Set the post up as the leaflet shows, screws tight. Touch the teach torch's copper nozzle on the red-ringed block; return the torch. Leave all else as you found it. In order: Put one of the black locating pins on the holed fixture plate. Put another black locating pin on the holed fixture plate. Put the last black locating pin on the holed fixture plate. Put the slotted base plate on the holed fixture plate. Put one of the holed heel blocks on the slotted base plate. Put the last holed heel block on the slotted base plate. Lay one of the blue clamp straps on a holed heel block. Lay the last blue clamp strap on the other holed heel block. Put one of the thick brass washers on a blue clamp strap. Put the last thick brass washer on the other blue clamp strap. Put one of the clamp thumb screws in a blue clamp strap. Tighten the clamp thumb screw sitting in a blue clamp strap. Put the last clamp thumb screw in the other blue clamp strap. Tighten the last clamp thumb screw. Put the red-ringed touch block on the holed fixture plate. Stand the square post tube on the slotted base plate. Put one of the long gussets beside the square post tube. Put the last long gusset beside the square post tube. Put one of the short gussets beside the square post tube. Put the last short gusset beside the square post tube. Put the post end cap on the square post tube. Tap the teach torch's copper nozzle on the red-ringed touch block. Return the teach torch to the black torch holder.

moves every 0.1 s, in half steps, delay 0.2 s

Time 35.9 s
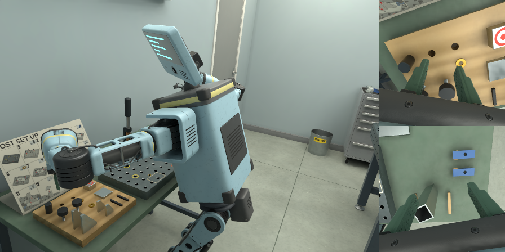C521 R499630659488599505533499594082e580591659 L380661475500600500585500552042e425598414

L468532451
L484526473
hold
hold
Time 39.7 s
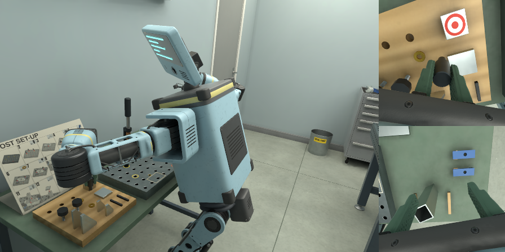C521 R498630659488599505533499594082e580591659 L408663497499600499585501553024e419600422

L573494567e462510569
L573494567e463514580
L573494567e465514590
L573496567e468516597
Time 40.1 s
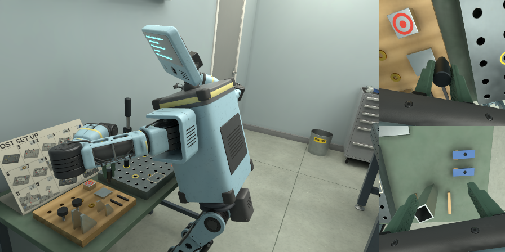C521 R498630659488599505533499594082e580591659 L425662514499600499585501553024e410602437

L573498567e474516601
L570504564e482520602
L556516550e492522584
L538526534
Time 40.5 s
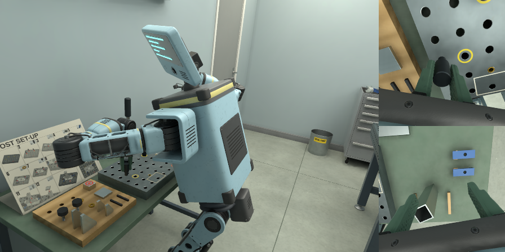C521 R498630659488599505533499594082e580591659 L439662527499600499585501553024e404606460

L518520517
hold
L500498500
hold
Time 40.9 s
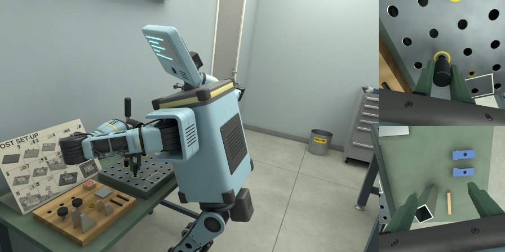C521 R498630659488599505533499594082e580591659 L444666532499600499585501553024e404610467

L500500500
L500504498
L500508498500502500500
L500510498
L500510500
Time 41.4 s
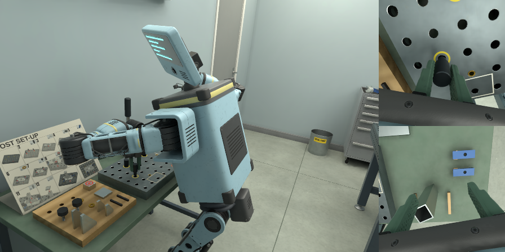C521 R498630659488599505533499594082e580591659 L444667532499600499585501552024e404610467

L500510500
L500510500
L500510500
L500510500
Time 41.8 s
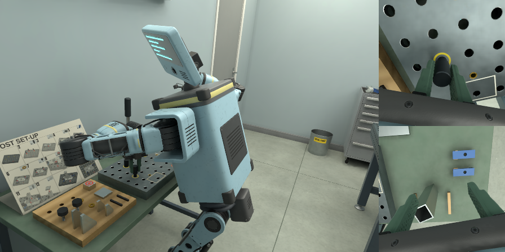C521 R498630659488599505533499594082e580591659 L444669532499600499586501552024e405612467

L500508500
L500508500
L500510500
L500510500
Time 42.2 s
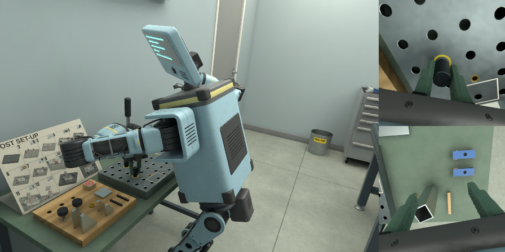C521 R498630659488599505533499594082e580591659 L444672532499600499586501552024e405613466

L500510500
L500508500
L500498500
hold
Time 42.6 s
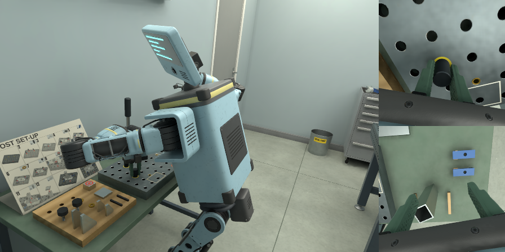C521 R499630659488599505533499594082e580591659 L444673532499600499586501552024e405614466

L500500500
hold
hold
hold
L500500500500500500512
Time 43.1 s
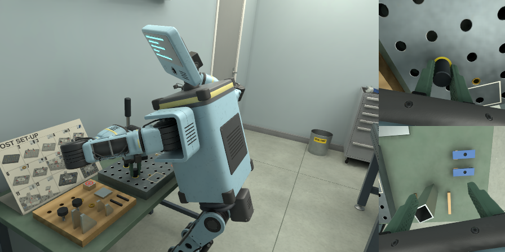C521 R498630659488599505533499594082e580591659 L444673532499600499586501552024e405614466

hold
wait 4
R496502499500500500497 L500496500
R476514501500502498500 L500474498
R451530501498504498497 L497448495500498500503
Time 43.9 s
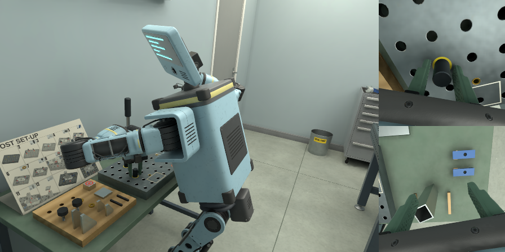C521 R498630659488599505533499594078e580591659 L444673532499600499586501552036e405614466

R429544502498504498500 L484426486502496502500
R415554504499506496496 L472416472502494502506
R409556503499506496500 L456426453502492500500
R407558501499506496497 L444444440504490501506
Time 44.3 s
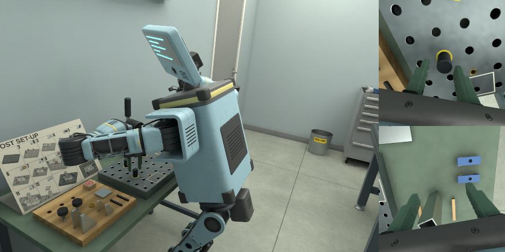C521 R486637659490599505536499593071e565592665 L442660529498600500585501553045e404605461

R407558501499506496500 L437458431504488503500
R409556503499506496497e400514506 L433464428504486503506e538468388
R408558505497506495500e401514500 L433466428504486503500e547470394
R408556505498506498497 L433468428503488505507e552478402
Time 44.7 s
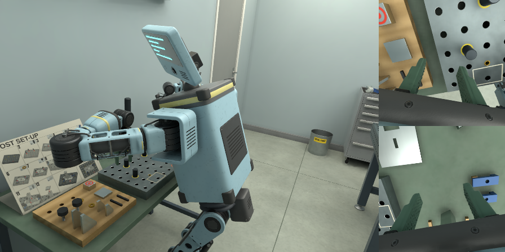C521 R466650660494600503540499591065e543596667 L430648515497600503580500560057e410597438

R409558503499506496500 L433468428503488505500e555484413
R407556503499506496497 L431466430503486505506e555484425
R409560503498506498500 L433468428504486503500
R415560504498506498500 L433468428504486503506
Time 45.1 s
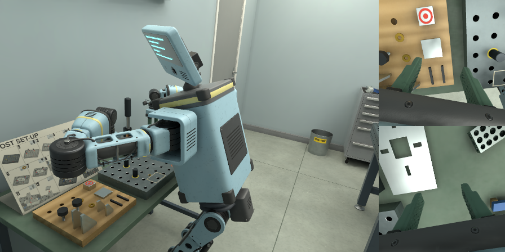C521 R446663660499600501545499589059e520601664 L416641499494600506573500568070e422593418

R437562503498504498500 L433468428503488505500
R459554504 L433468430501488504504
R481530503 L444472440501488504500
R496508501 L460478456501490504500
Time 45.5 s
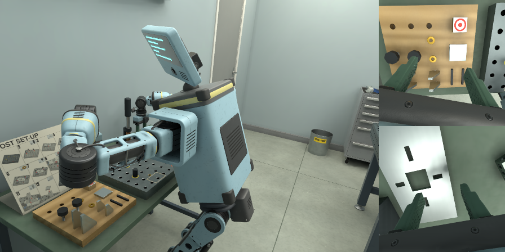C521 R430676661501600499548500588059e504608656 L401633483491599509566500575080e433592407

R500500502500502500500 L477488475
hold
hold
hold
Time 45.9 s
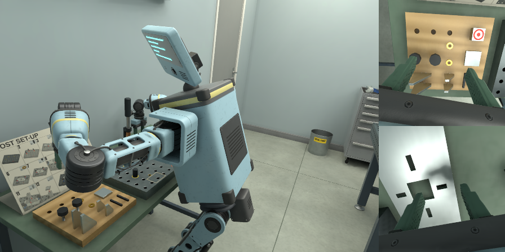C521 R429679661501600500549500587059e503609656 L394629474489599509562500578080e437592404

R502506502
R502512502
R500522502502500500500
R500528502e497506495
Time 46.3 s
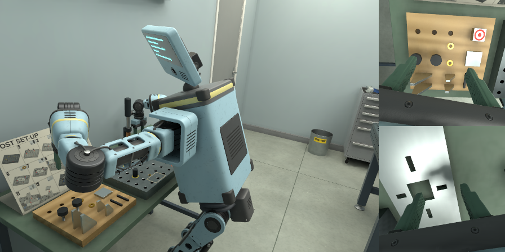C521 R429680661501600500549500587059e503610656 L394630475489599509562500578080e436592404

R500528500e497506494
R498522500
hold
R502504500
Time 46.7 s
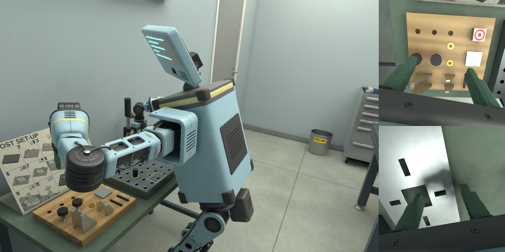C521 R429685661501600500548499587059e502611654 L394629475489599509562500578080e437591404

hold
R500500500500500500460
R500500500500500500460
R500500500500500500460
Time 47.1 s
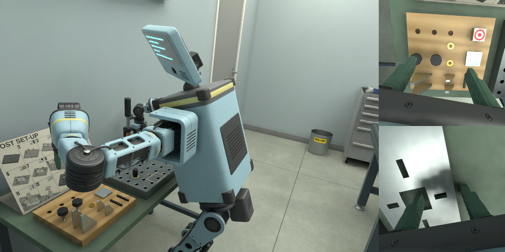C521 R429686661501600500549499587058e502612654 L394630475489599509562500578080e436591404

R500500500500500500460
R500500500500500500490
R500500500500500500490
R500500500500500500490
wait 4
R500492500
R500480500
R502456502
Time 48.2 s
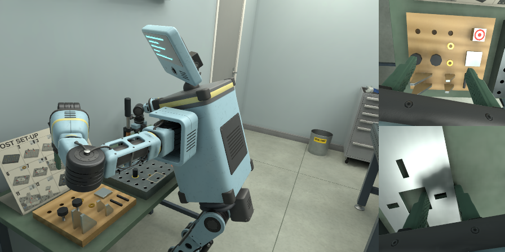C521 R429686661501600500549499587042e502612654 L394630475489599509562500578080e436591404

R504434503
R508406503
R511392506e522450519
R511388506e520448517
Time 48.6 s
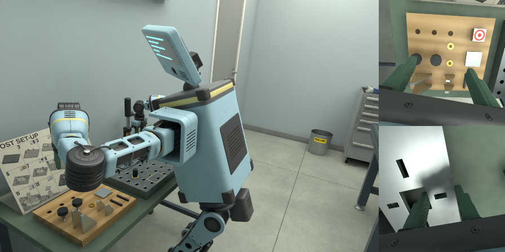C521 R430673662501600501548498588042e505606657 L394630475489599509562500578080e437591404

R511390506e518452513
R512390504e515454508
R514388502500498502500e515454508
R526398487500492502500e525458512
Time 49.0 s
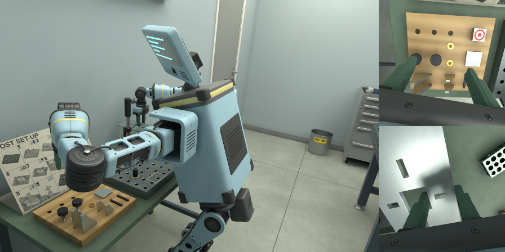C521 R433650664501600501548498587042e509595660 L394629475489599509562500578080e437591404

R542414472498484500500e539468513
R555440453498472500500e550480515
R563474438498466500500e556492516
R566498432498464500500e556504516
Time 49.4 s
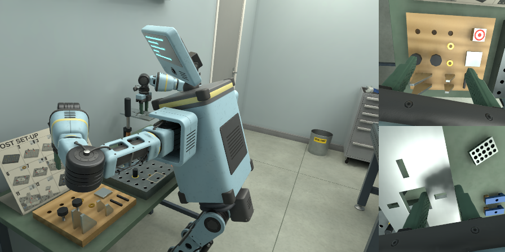C521 R441632658501600502536498593042e517588663 L394629475488599509562500578080e437591404

R564504430498464500500e553506513
R565508428496464499500e547506511
R565506428496464499500e543504508
R564508430498464500500e536504505
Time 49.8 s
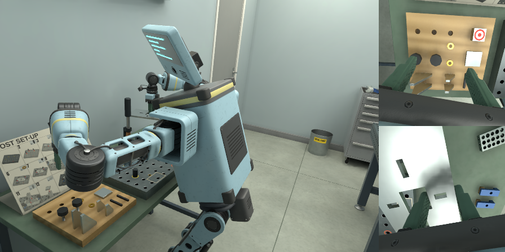C521 R456633643500600502509498600042e528589666 L394630475489599509562500578080e437591404

R561508428498462500500e530504504
R551508426496462497500e514504502
R535506424496464497500e492502499
R513506419496464499500e466500495
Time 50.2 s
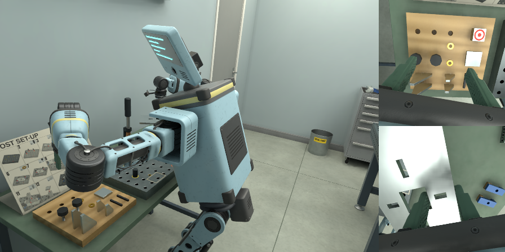C521 R469635628500600502481498598042e534590667 L394630475489599509562500578080e437591404

R498508415496462499500e443500490
R482508411498462498500e421502485
R468506409498464500500e405504475
R462508410498464500500e401502468
